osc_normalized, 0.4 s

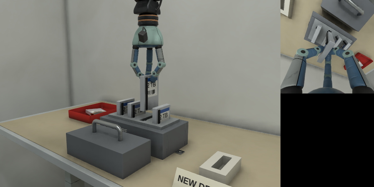R 589 -24 208, -1 -1 -100, -1 100 -1, 8, tips 0 -18 146, 6 6 143, -6 6 143. Camera 42 -465 290, 74 64 -18, 65 -76 0

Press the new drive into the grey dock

[-0.002, 0.009, -0.095, 0.001, -0.004, 0.000, 0.77, 0.000, 0.005, -0.006, 0.000, 0.000, 0.000, 0.000, 0.000, 0.000]
